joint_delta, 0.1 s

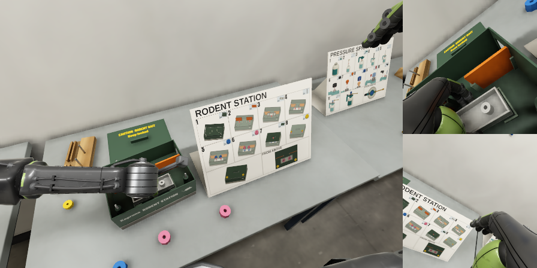R joints 14 99 37 118 104 -99 33, 319 -375 477, 0 0 -100, 100 0 0, 96, tips 15 -12 123, 21 106 124, 4 106 125, -13 107 122, -28 104 102. L joints 74 28 -106 117 36 -89 116, 401 80 50, -9 -3 -100, -95 -31 9, 43, tips 14 -17 124, 24 -75 126, 7 -76 125, -10 -43 56, -22 -42 51. Torso joints 461. Base. Camera 99 -18 627, 64 -13 -76, -20 -98 0

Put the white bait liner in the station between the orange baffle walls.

L490484477513441465531485t502483497i498508498m499509498r500500500l501501501 B500500500
